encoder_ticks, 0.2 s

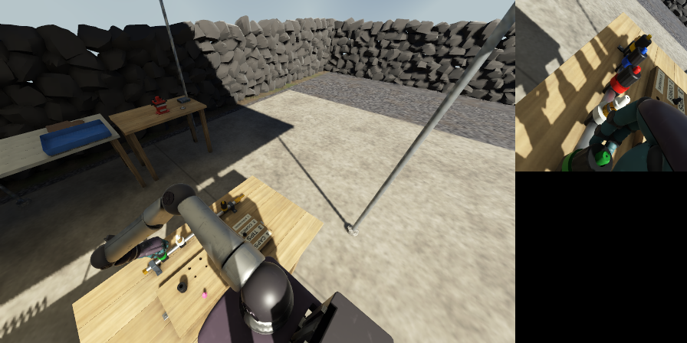R joints -3 82 52 70 95 -91 -27, 564 168 67, -1 -2 -100, 9 -100 2, 25, tips 13 26 124, 24 66 125, 5 65 125, -10 42 56, -22 42 51. Torso joints 846. Base. Camera 0 95 886, 51 -53 -68, -72 -69 0
2016,2978,2634,2849,3133,1007,1743,25,13,26,124,24,66,125,5,65,125,-10,42,56,-22,42,51,846,0,0,2048

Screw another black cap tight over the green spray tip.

1985,3045,2668,2638,3292,886,1938,10,20,56,113,21,50,120,5,52,120,-10,42,56,-21,41,51,846,0,0,2048
